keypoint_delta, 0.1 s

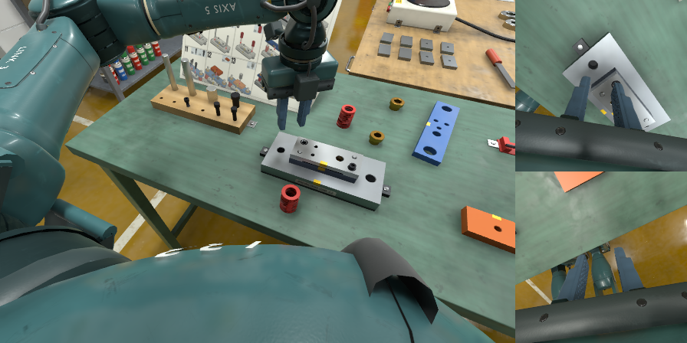R 357 260 72, 0 100 0, 79 0 -61, 36. L 66 297 356, 1 100 2, 97 -1 25, 29. Base. Head 24 52. Camera 406, 0 79 61, 100 0 0

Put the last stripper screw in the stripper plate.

R500500500500500500500500500 L481500512493500513504500488
